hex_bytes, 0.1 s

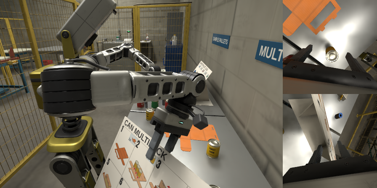R 39 318 352, -41 87 -28, -72 -50 -48, 49. L 77 448 933, 1 98 -20, -93 -6 -37, 110. Base. Camera 563, -1 37 93, 100 2 0

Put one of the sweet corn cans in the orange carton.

8008008008008008008D77B883A80B827789831000800800800
